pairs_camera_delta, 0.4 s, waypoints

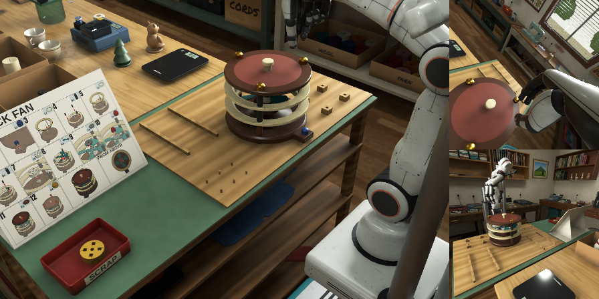R 198 -312 1302, 3 77 64, 43 -59 69, 36, tips 21 38 176, 34 95 178, 9 95 178, -14 57 93, -30 55 85. Base. Camera 883, -3 -78 -62

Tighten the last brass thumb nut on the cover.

position x=-8 y=-1 z=-18 rotation rx=-0.6 ry=-1.0 rz=-1.0 grip=-1 thumb thumb_x=+0 thumb_y=+0 thumb_z=+0 index index_x=+0 index_y=+1 index_z=+0 ring ring_x=+0 ring_y=+0 ring_z=-1 little little_x=+1 little_y=+0 little_z=-1 | base forward=+0 left=+0 turn_left=+0.0
